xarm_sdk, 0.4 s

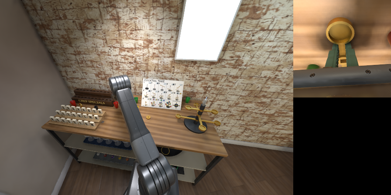R 685 348 796, 30 2 -95, -6 100 0, 13. Base. Head 9 36. Camera -81 15 1487, 80 12 -58, 15 -99 0
arm.set_servo_cartesian([684.5, 347.7, 795.6, -180.0, 17.5, -176.6])
arm.set_gripper_position(104)
base.move(0.0, 0.0, 0.0)
head.move(8.5, 35.5)

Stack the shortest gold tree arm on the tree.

arm.set_servo_cartesian([683.7, 346.7, 805.8, -179.9, 17.7, -176.6])
arm.set_gripper_position(3)
